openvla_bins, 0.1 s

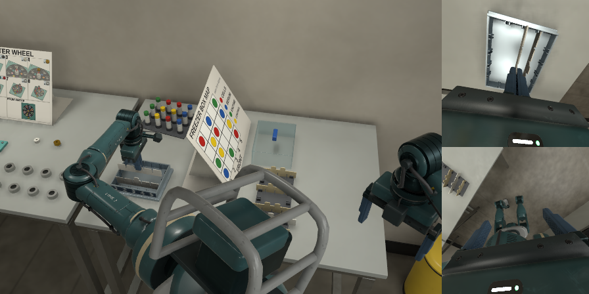R 325 167 806, 2 73 68, 69 48 -54, 110. L -287 66 1471, 2 73 68, -24 67 -71, 1. Base. Camera 1122, -2 -73 -68

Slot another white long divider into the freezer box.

128 128 128 128 128 128 255 128 129 129 128 128 128 0 128 128 128
